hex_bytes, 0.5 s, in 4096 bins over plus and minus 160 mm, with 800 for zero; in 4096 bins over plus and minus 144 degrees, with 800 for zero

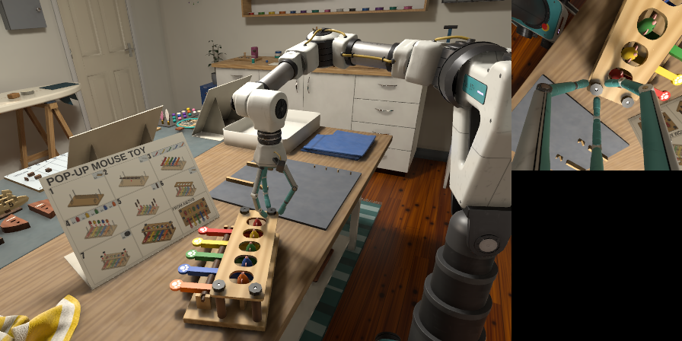R 22 502 785, 0 100 0, -97 0 24, 36, tips 0 -25 200, 21 12 199, -21 12 199. Base. Camera 612, -2 44 90, 100 4 0

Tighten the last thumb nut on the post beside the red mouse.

8057F68188038045D2D958008418007C67E08018297E4801800800800
